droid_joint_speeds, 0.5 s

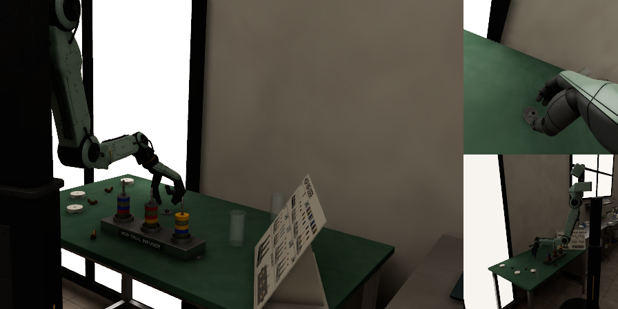R joints 1 10 80 -30 -66 55, 621 -94 52, 0 -1 -100, 64 -77 1, 40, tips 20 27 148, 31 86 150, 8 86 150, -14 48 80. Torso joints 821. Base. Camera -1039 -815 660, 94 27 -23, 29 -96 5

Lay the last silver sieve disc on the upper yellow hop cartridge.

[0.00, 0.02, -0.19, -0.04, 0.14, 0.09, 0.77, 0.000, 0.013, 0.000, 0.000, -0.017, 0.001, 0.000, -0.017, 0.000, 0.000, 0.000, 0.000, 0.000, 0.000, 0.000, 0.000]
